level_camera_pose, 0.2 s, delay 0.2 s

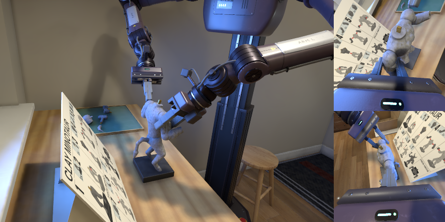R -43 238 735, 17 65 -74, -97 1 -22, 0. L 12 275 592, -66 74 14, 62 43 66, 34. Base. Camera 474, 3 36 93, 100 -8 0
R489560434517565426403501478000 L503569398434574514562543566034 B500500500

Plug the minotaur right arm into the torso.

R485557446512566426405487473030 L503569398434574514562543566047
